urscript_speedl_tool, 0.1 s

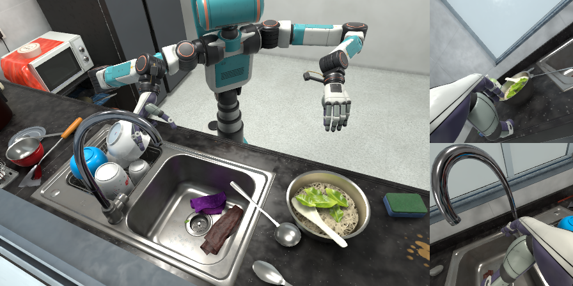R -226 544 577, 51 63 -59, -83 19 -52, 93, tips 15 -10 122, 24 103 119, 6 105 123, -9 32 79, -18 32 70. L 314 628 662, -8 88 -47, 15 47 87, 49, tips 14 -16 122, 21 -80 123, 4 -80 123, -13 -81 119, -28 -82 106. Camera 957, -7 71 70, 100 10 0

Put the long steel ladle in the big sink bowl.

speedl(in_tool([0.005, -0.116, 0.108, 0.21, -0.23, -0.15]), a=5) # right
rq_move(0) # right
set_thumb([0.000, 0.000, 0.000]) # right
set_index([0.000, 0.000, 0.000]) # right
set_middle([0.000, 0.000, 0.000]) # right
set_ring([0.000, 0.000, 0.000]) # right
set_little([0.000, 0.000, 0.000]) # right
speedl(in_tool([0.000, 0.000, 0.000, 0.00, 0.00, 0.00]), a=5) # left
rq_move(120) # left
set_thumb([0.000, 0.000, 0.000]) # left
set_index([0.000, 0.000, 0.000]) # left
set_middle([0.000, 0.000, 0.000]) # left
set_ring([0.000, 0.000, 0.000]) # left
set_little([0.000, 0.000, 0.000]) # left
